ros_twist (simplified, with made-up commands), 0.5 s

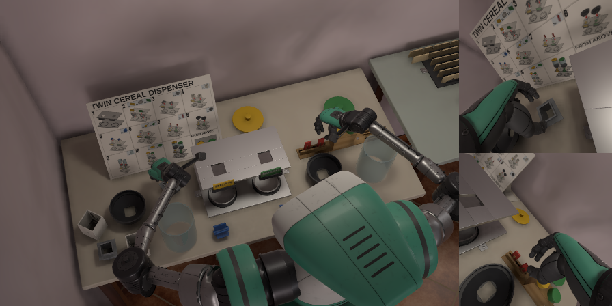R 542 -239 914, 3 6 -100, 93 38 5, 15, tips 15 32 124, 24 61 125, 7 62 125, -10 40 66, -21 39 59. L 560 303 849, 0 0 -100, -92 -40 0, 50, tips 15 -14 124, 23 -80 126, 6 -80 125, -10 -40 66, -21 -39 60. Base. Camera -319 304 2464, 49 -12 -86, -27 -96 -2

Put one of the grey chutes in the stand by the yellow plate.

right_twist: {linear: {x: 0.000, y: 0.000, z: 0.000}, angular: {x: 0.00, y: 0.00, z: 0.00}}
right_gripper: {position: 0.015}
right_thumb: {thumb_x: 0.000, thumb_y: 0.000, thumb_z: 0.000}
right_index: {index_x: 0.000, index_y: 0.000, index_z: 0.000}
right_middle: {middle_x: 0.000, middle_y: 0.000, middle_z: 0.000}
right_ring: {ring_x: 0.000, ring_y: 0.000, ring_z: 0.000}
right_little: {little_x: 0.000, little_y: 0.000, little_z: 0.000}
left_twist: {linear: {x: 0.002, y: -0.002, z: -0.024}, angular: {x: 0.02, y: 0.00, z: 0.00}}
left_gripper: {position: 0.051}
left_thumb: {thumb_x: 0.000, thumb_y: 0.000, thumb_z: 0.000}
left_index: {index_x: 0.000, index_y: 0.000, index_z: 0.000}
left_middle: {middle_x: 0.000, middle_y: 0.000, middle_z: 0.000}
left_ring: {ring_x: 0.000, ring_y: 0.000, ring_z: 0.000}
left_little: {little_x: 0.000, little_y: 0.000, little_z: 0.000}
cmd_vel: {linear: {x: 0.000, y: 0.000}, angular: {z: 0.000}}
